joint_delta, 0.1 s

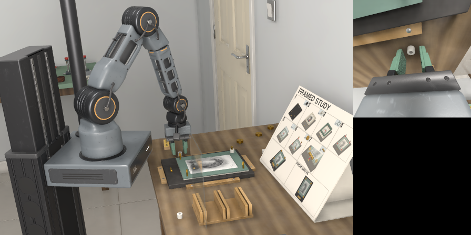R joints -50 34 132 1 14 -61, 268 246 18, 0 0 -100, -94 -34 0, 34. Torso joints 539. Base. Camera 610 -1325 711, -20 92 -33, 98 19 -8

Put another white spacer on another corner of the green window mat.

R500515496500489500501 B500500500
